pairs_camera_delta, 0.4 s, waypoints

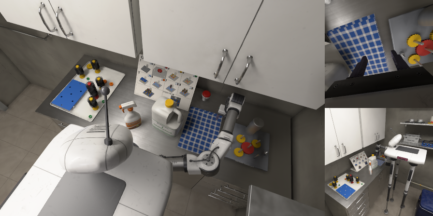R 372 75 1125, -1 51 86, 92 35 -19, 68. Base. Camera 1124, 3 -53 -85

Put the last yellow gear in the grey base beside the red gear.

position x=-80 y=-117 z=+56 rotation rx=+1.6 ry=-10.9 rz=-18.7 | base forward=+0 left=+1 turn_left=+0.0
